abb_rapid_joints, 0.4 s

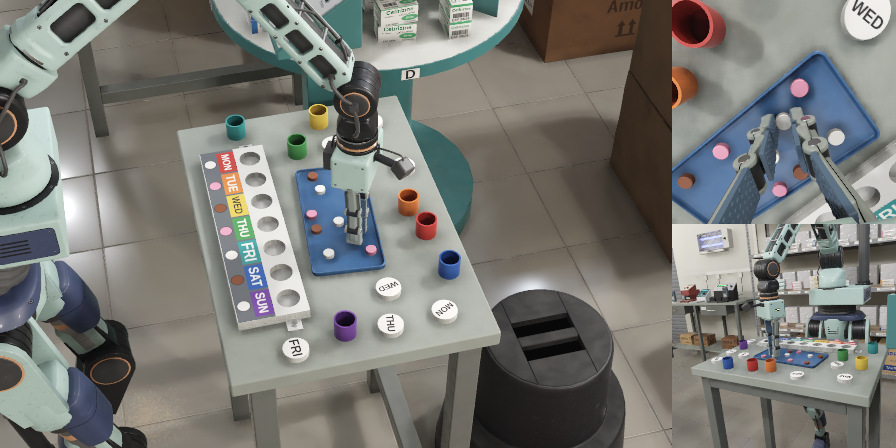R joints -6 49 -18 95 20 39 9, 551 -62 28, -1 -1 -100, -50 -87 1, 16. Torso joints 422. Camera 226 -1313 1329, 16 69 -71, 97 -24 -1
MoveAbsJ [-6.4,48.7,-17.6,95.4,19.9,39.4,8.8], vmax, fine, tool0;
g_MoveTo 16.4;
Set_torso [421.6];

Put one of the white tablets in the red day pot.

MoveAbsJ [-6.5,47.8,-18.0,94.9,19.4,40.8,8.9], vmax, fine, tool0;
g_MoveTo 15.2;
